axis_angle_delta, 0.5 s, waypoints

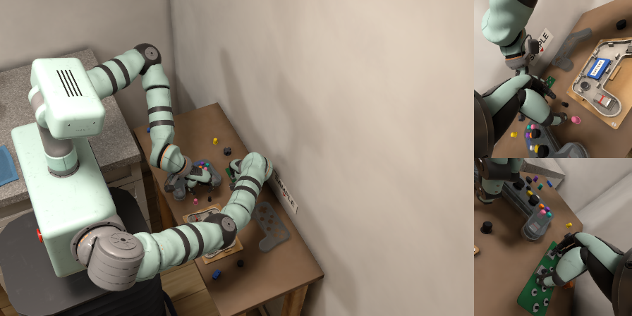R 502 101 14, 0 0 -100, 0 100 0, 33, tips 13 7 105, 13 69 105, 6 37 56. L 368 75 67, 1 1 -100, -96 27 0, 21, tips 12 -16 104, 12 -63 105, 6 -36 61. Base. Camera 4 -836 1452, 29 55 -78, 90 -43 3

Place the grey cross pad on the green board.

right position: -0.1 0.1 1.4; rotation: -1.00 -0.03 0.03 0.1; gripper: 1.8; thumb: 0.1 1.9 -0.3; index: 0.2 -1.9 -0.3; middle: 0.0 0.1 -0.4
left position: 9.3 11.6 -0.1; rotation: 0.00 0.02 -1.00 33.2; gripper: 2.2; thumb: 0.0 0.1 0.0; index: 0.0 -0.1 0.0; middle: 0.0 0.0 0.1
